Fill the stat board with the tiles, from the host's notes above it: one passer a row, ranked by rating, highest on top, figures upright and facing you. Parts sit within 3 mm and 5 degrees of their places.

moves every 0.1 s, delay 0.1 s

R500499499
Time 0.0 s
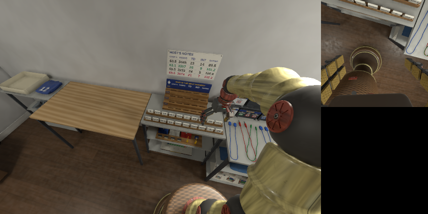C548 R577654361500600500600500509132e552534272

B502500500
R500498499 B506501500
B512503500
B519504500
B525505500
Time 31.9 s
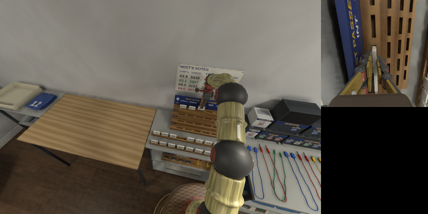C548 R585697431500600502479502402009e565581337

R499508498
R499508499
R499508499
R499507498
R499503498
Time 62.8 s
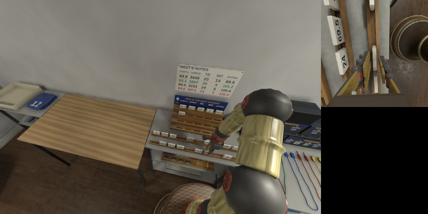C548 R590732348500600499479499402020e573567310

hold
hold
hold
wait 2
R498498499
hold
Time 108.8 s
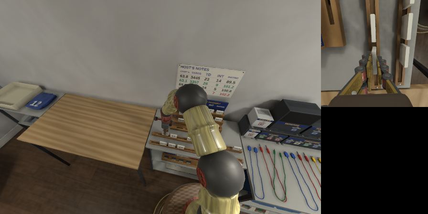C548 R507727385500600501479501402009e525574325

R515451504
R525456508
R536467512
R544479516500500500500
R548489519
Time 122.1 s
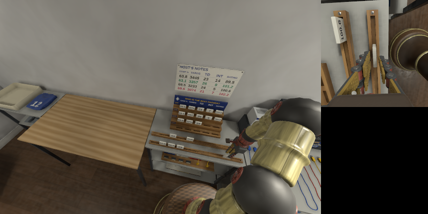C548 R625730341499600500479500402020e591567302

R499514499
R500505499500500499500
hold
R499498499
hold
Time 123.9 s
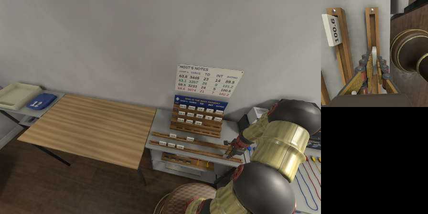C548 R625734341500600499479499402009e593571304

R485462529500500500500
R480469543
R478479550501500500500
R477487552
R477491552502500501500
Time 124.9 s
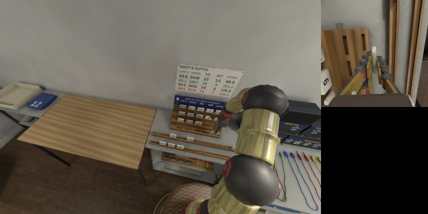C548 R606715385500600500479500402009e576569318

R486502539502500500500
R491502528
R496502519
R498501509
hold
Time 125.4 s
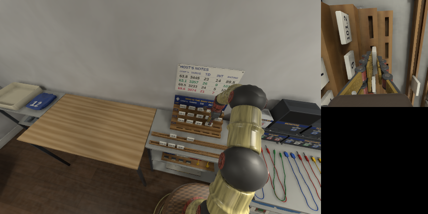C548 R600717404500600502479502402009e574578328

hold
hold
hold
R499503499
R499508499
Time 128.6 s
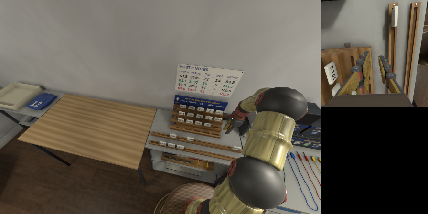C548 R627708377499600501479501402020e585566312

R533512463499500499500
R532517464
R529525468
R524532474499500500500
R514536484
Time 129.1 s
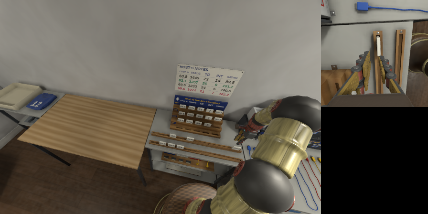C548 R644718360500600501479500402020e596569306

R505534493
R500526498
R498517499
R499507499
hold
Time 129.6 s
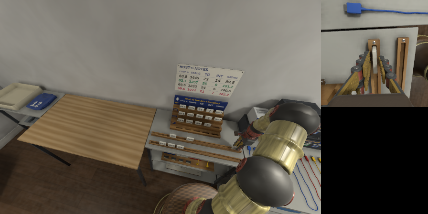C548 R646732357499600499479499402020e602579309

hold
R499498499
hold
hold
Re502499505
R498498499
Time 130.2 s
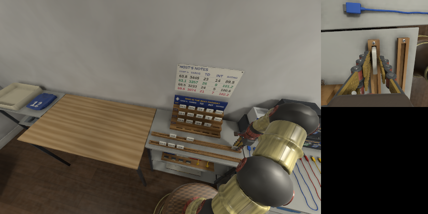C548 R646732357500600500479500402020e603580309

hold
hold
hold
R499498499500500499480
hold
hold
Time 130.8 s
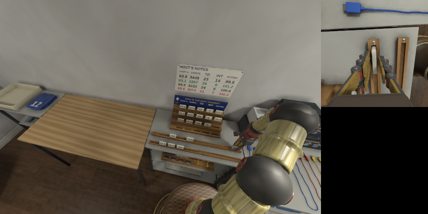C548 R646733357500600500479500402020e602579310

hold
hold
R500498499
hold
hold
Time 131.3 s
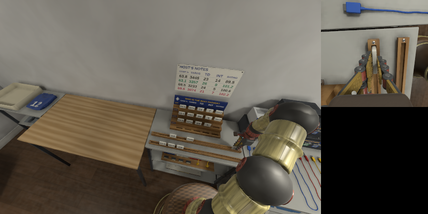C548 R646733357500600500479500402009e602579310

hold
hold
R499491499
R499478500
R495465507
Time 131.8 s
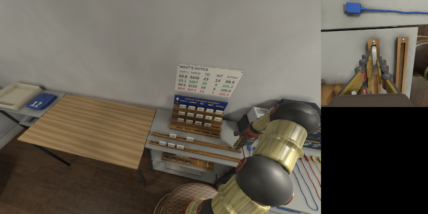C548 R646731357501600500479500402009e602579309

R487460517
R479465529500500501500
R474476539501500501500
R472486545
R470493545501500500500
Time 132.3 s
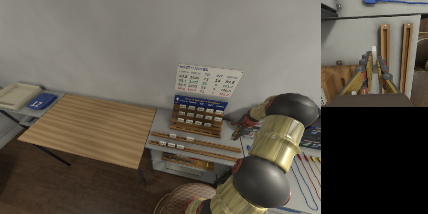C548 R636715373500600500479500402009e592571312

R470496546
R469499545502500500500
R472501542
R475503536
R481504528
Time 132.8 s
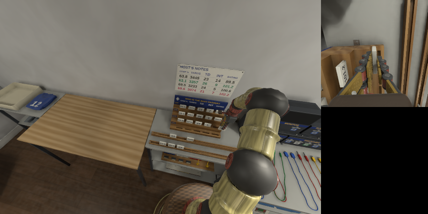C548 R623715393501600501479501402009e586575321

R487505519502500500500
R492504510
hold
hold
hold
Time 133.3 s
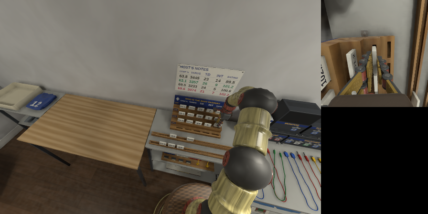C548 R618718400500600503479503402009e583579326

hold
R499503499
R499508499
R499511499
R499510499
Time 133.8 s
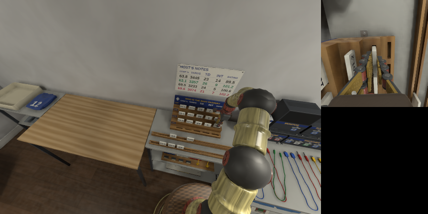C548 R618720400500600502479502402009e583580327

R499507499
R499505499
R499502499
hold
hold
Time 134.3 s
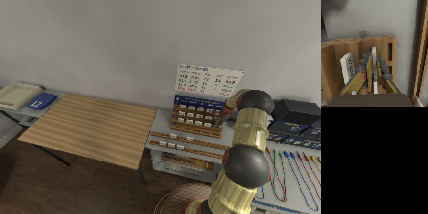C548 R618724401501600503479503402009e584583328

R499499499500499501511
hold
R500499499500500500500
hold
hold
R499498499
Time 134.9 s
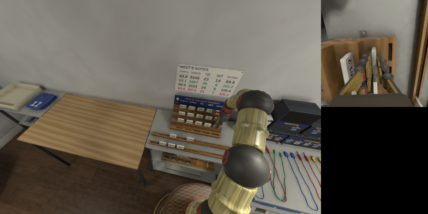C548 R618724401500600502479502402014e584583328

hold
hold
R499490499
R499477499
R492465497
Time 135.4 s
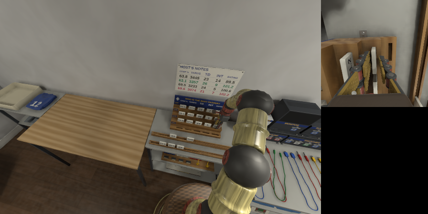C548 R618724400500600502479502402020e584583328

R477462492
R462467488
R452476486
R448485485
R447491484
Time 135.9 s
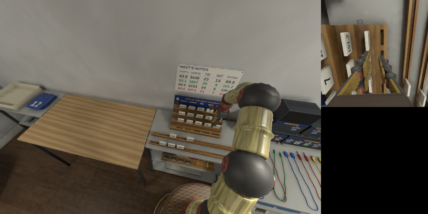C548 R605708397501600503479503402020e575569321

R446494484499500501500
R445496483
R445498484
R445500483
R446500484499500501500
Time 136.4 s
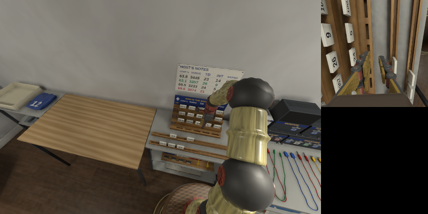C548 R578706389501600502479502402020e561561315

R446502484
R446504484
R446505484
R447505484
R447507484
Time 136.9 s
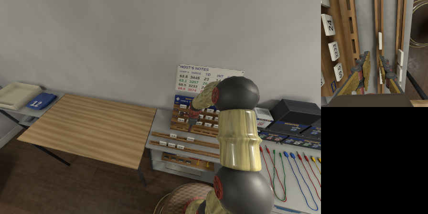C548 R550707380501600502479502402020e548557311

R447509485499500501500
R448511485
R449514485
R450516484
R452520486
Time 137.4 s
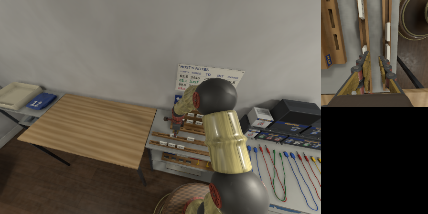C548 R523713372501600501479501402020e534559311

R455526487
R465532490
R480536494
R493532498
R500524498
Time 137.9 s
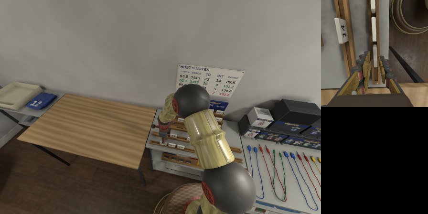C548 R504728367501600500479501402020e522568316

R501514499500500501500
hold
hold
R501498500
hold
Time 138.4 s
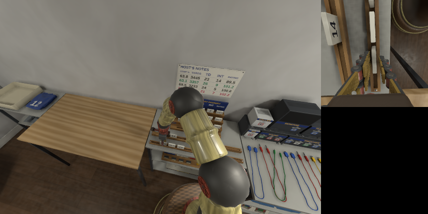C548 R503735366500600500479500402020e520573319

hold
hold
R503498499
hold
hold
hold
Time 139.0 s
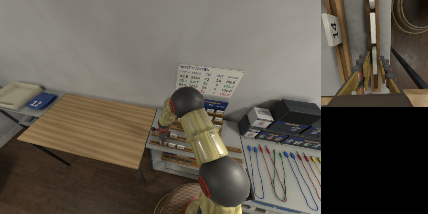C548 R504735366500600500479500402020e521573320

R501499500500500500480
hold
hold
hold
hold
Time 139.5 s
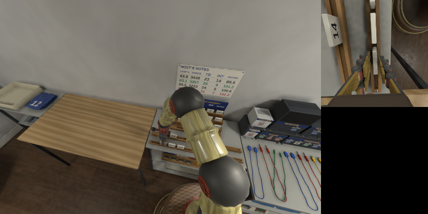C548 R504735366500600500479500402017e521573320

hold
hold
hold
hold
hold
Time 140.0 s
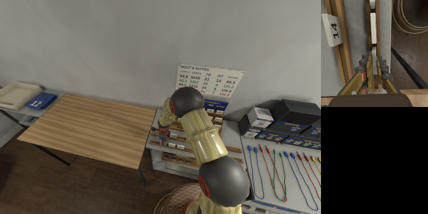C548 R504735366500600500479500402009e520573320

R501493499
R501481499
R502467501
R507455504
R514453511500500500500
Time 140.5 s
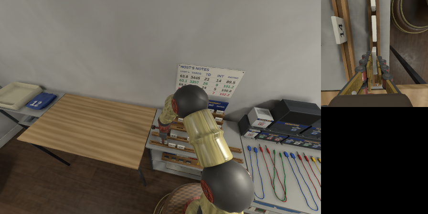C548 R504727367500600501479500402009e522568316

R523460521
R531474530
R537488536500500499500
R539501537501500499500
R538508536
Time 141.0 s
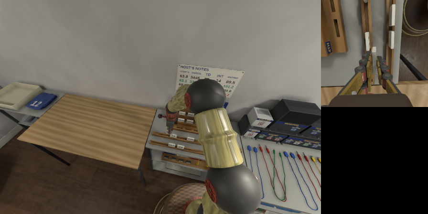C548 R517713381500600500479500402009e531561314

R537513534
R536518533
R534520532502500499500
R530520528
R523517522
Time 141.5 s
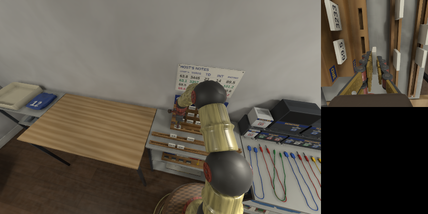C548 R535722399500600501479501402009e539572327

R516514514
R509509508
hold
R501499500
hold
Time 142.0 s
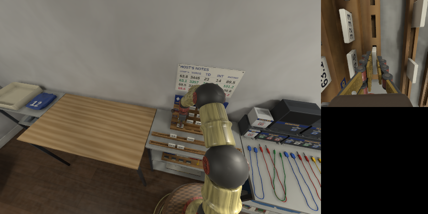C548 R540727404501600502479502402009e543579332

R501499499
hold
hold
R500503499
R500508499
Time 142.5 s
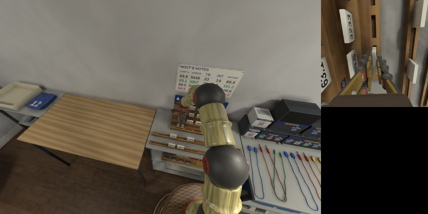C548 R541727404501600502479502402009e543579332

R501511499
R501510499
R501508499
R500508499
R500504499
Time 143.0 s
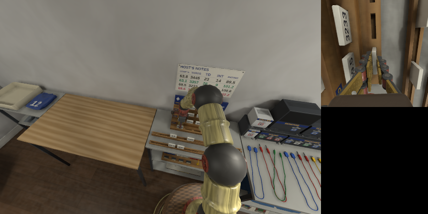C548 R541733404501600502479502402009e543583335

hold
R501499499
hold
R501499499500500500511
hold
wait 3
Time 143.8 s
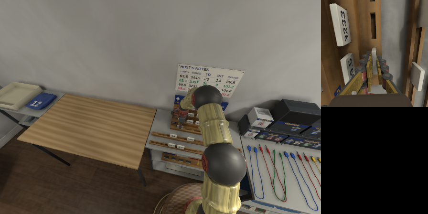C548 R541734404501600502479502402010e543583335

hold
R500497499
R500487499
R501473498
R503459491
